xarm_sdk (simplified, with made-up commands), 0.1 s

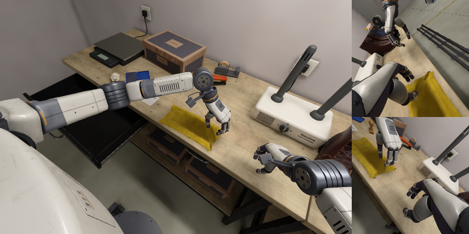R 536 -286 983, -5 12 -99, 93 38 0, 33, tips 15 23 124, 24 71 125, 6 71 125, -10 40 66, -21 39 60. L 587 -86 963, -1 2 -100, -3 100 2, 33, tips 15 -23 124, 24 -71 126, 6 -71 125, -10 -40 66, -21 -39 60. Base. Camera 166 -186 1510, 52 37 -77, 61 -79 3
right.set_servo_cartesian([535.9, -285.9, 983.5, 179.9, -7.5, 112.0])
right.set_gripper_position(293)
right.move_thumb(15.1, 23.0, 123.9)
right.move_index(23.6, 71.1, 125.0)
right.move_middle(6.2, 70.9, 124.9)
right.move_ring(-9.9, 40.2, 66.1)
right.move_little(-21.3, 38.9, 59.6)
left.set_servo_cartesian([586.5, -85.7, 962.6, 178.8, -0.5, -178.3])
left.set_gripper_position(294)
left.move_thumb(15.2, -23.1, 124.0)
left.move_index(23.7, -71.2, 125.6)
left.move_middle(6.4, -71.4, 125.5)
left.move_ring(-10.0, -40.4, 66.5)
left.move_little(-21.5, -39.3, 59.7)
base.move(0.0, 0.0, 0.0)

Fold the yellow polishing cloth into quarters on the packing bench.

right.set_servo_cartesian([535.9, -285.7, 983.6, 179.9, -7.5, 112.0])
right.move_thumb(15.2, 22.7, 124.0)
right.move_index(23.6, 71.3, 125.0)
right.move_middle(6.2, 71.0, 124.9)
right.move_ring(-9.9, 40.2, 66.2)
right.move_little(-21.1, 38.9, 59.7)
left.set_servo_cartesian([585.4, -84.0, 942.1, 179.2, -0.1, -179.3])
left.set_gripper_position(292)
left.move_thumb(15.3, -22.9, 124.0)
left.move_index(23.7, -71.5, 124.9)
left.move_middle(6.4, -70.9, 125.2)
left.move_ring(-10.0, -40.4, 66.6)
left.move_little(-20.8, -39.2, 59.0)
base.move(0.0, 0.2, 0.0)
